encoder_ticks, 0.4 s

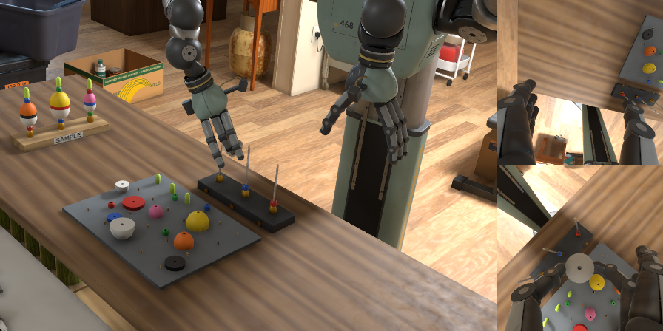R joints 102 44 -112 103 -61 32 118, 468 -140 207, -28 40 -87, 82 57 0, 39, tips 0 -30 145, 23 87 141, 0 27 147, -23 87 140. L joints 132 31 -125 104 -71 31 -113, 527 189 346, 0 0 -100, 0 -100 0, 126, tips 0 76 145, 23 -74 147, 0 -74 147, -23 -74 147. Torso joints 798. Base. Camera 1559 603 844, -75 -47 -46, -57 82 8
3208,2545,773,3216,1349,2410,3388,39,0,-30,145,23,87,141,0,27,147,-23,87,140,3548,2396,631,3228,1238,2406,768,126,0,76,145,23,-74,147,0,-74,147,-23,-74,147,798,0,0,2048

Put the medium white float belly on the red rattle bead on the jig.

3181,2523,815,3308,1380,2357,3488,24,0,-26,144,23,87,141,0,20,145,-23,87,140,3548,2397,631,3228,1238,2407,767,126,0,76,145,23,-74,147,0,-74,147,-23,-74,147,798,0,0,2048
